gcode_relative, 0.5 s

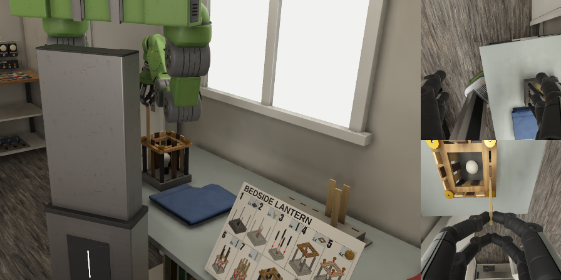R 524 148 370, 12 22 -97, -85 52 1, 0, tips 18 -6 146, 18 8 146, -18 5 145, -18 -4 145. L 470 423 341, 0 -1 -100, 75 -66 0, 126, tips 18 74 147, 18 -74 147, -18 -74 147, -18 74 147. Base. Camera -1037 -604 826, 90 26 -34, 29 -95 4

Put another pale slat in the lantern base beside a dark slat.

T1 G91 G1 X-0.9 Y0.0 Z-74.6
